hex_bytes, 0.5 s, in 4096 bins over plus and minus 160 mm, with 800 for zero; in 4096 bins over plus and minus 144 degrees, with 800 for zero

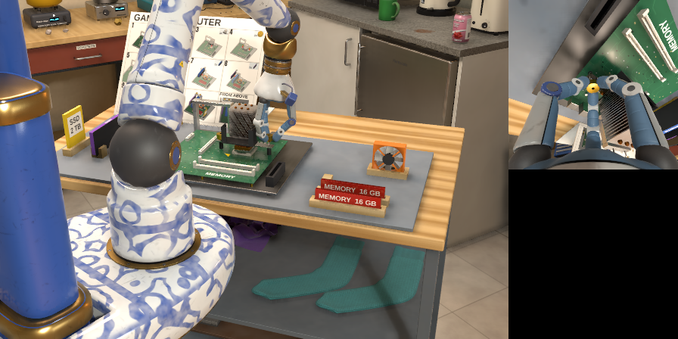R 24 554 1365, -12 99 -2, -98 -12 16, 15, tips 0 -15 146, 13 7 147, -14 8 146. Base. Camera 638, -1 43 90, 100 2 0

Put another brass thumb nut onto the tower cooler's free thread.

80A7EF828800800800FF6800800800800800800800800800800800800
